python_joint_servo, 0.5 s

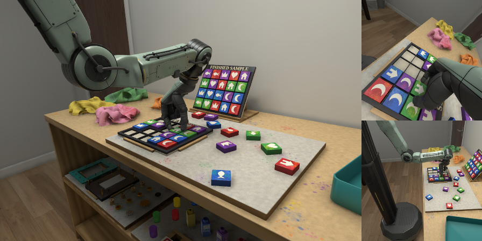R joints 6 17 81 25 -104 -88, 531 16 54, -11 -21 -97, 1 98 -22, 30, tips 20 22 149, 19 90 150, 8 53 86, -14 49 76. Torso joints 798. Base. Camera -26 -542 348, 68 65 -33, 68 -73 -5
arm.servo_j([0.113, 0.294, 1.405, 0.430, -1.813, -1.543])
arm.gripper.move(0.030)
arm.move_thumb(0.020, 0.022, 0.149)
arm.move_index(0.019, 0.090, 0.150)
arm.move_middle(0.008, 0.053, 0.086)
arm.move_ring(-0.014, 0.049, 0.076)
torso.move(0.798)
base.move(0.000, 0.000, 0.000)

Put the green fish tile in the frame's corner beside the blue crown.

arm.servo_j([0.168, 0.324, 1.416, 0.462, -1.841, -1.488])
arm.gripper.move(0.033)
arm.move_thumb(0.020, 0.020, 0.149)
arm.move_index(0.019, 0.092, 0.150)
arm.move_middle(0.007, 0.052, 0.089)
arm.move_ring(-0.013, 0.048, 0.079)
